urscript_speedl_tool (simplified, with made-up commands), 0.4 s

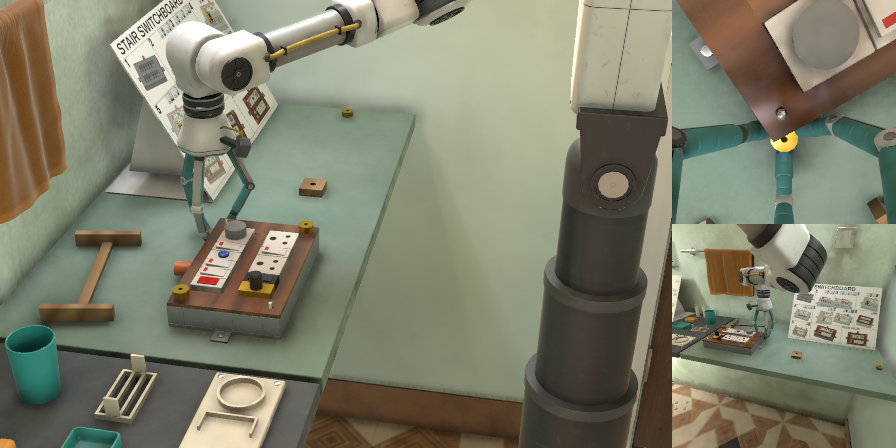R -195 766 1331, 0 100 0, -96 0 -29, 17, tips 0 -15 199, 13 7 199, -13 8 199. Base. Camera 779, 0 49 87, 100 1 0

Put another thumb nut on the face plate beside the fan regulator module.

speedl(in_tool([0.010, -0.005, -0.139, 0.01, 0.00, -0.09]), a=5)
rq_move(251)
set_thumb([0.000, 0.000, 0.000])
set_index([0.000, 0.000, 0.000])
set_middle([0.000, 0.000, 0.000])
set_base([0.000, 0.000, 0.000])
